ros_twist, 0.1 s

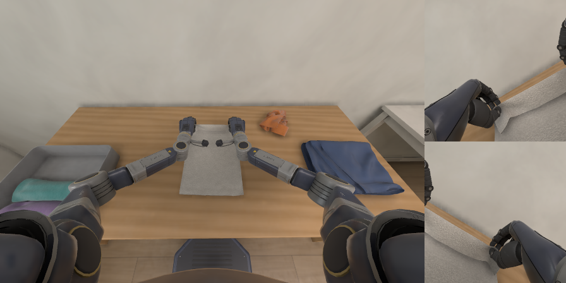R 671 -102 854, 68 10 -73, 74 -2 68, 0, tips 17 43 122, 21 58 125, 4 56 125, -13 52 122, -28 54 110. L 671 101 855, 68 -10 -73, -73 -2 -68, 0, tips 16 -42 121, 21 -58 125, 4 -57 124, -12 -52 121, -28 -55 109. Base. Head 0 52. Camera 110 0 1423, 62 0 -79, 0 -100 0

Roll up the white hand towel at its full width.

right_twist: {linear: {x: -0.080, y: 0.000, z: -0.015}, angular: {x: 0.02, y: -0.18, z: 0.04}}
right_gripper: {position: 0.000}
right_thumb: {thumb_x: 0.000, thumb_y: 0.000, thumb_z: 0.000}
right_index: {index_x: 0.000, index_y: 0.000, index_z: 0.000}
right_middle: {middle_x: 0.000, middle_y: 0.000, middle_z: 0.000}
right_ring: {ring_x: 0.000, ring_y: 0.000, ring_z: 0.000}
right_little: {little_x: 0.000, little_y: 0.000, little_z: 0.000}
left_twist: {linear: {x: -0.076, y: 0.006, z: -0.020}, angular: {x: 0.00, y: -0.19, z: 0.04}}
left_gripper: {position: 0.000}
left_thumb: {thumb_x: 0.000, thumb_y: 0.000, thumb_z: 0.000}
left_index: {index_x: 0.000, index_y: 0.000, index_z: 0.000}
left_middle: {middle_x: 0.000, middle_y: 0.000, middle_z: 0.000}
left_ring: {ring_x: 0.000, ring_y: 0.000, ring_z: 0.000}
left_little: {little_x: 0.000, little_y: 0.000, little_z: 0.000}
cmd_vel: {linear: {x: 0.000, y: 0.000}, angular: {z: 0.00}}
head: {pan: 0.00, tilt: 0.00}
